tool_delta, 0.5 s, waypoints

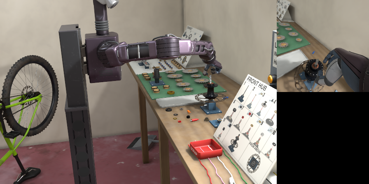R 322 476 1698, -19 93 30, 86 0 51, 15, tips 14 20 91, 14 59 92, 6 37 62, -8 34 56, -18 33 50. Base. Camera 673, -2 30 95, 100 6 0

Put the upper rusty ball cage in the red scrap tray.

R512526532500502500501t500500500i499500500m500499499r500500500l501500499 B500500500
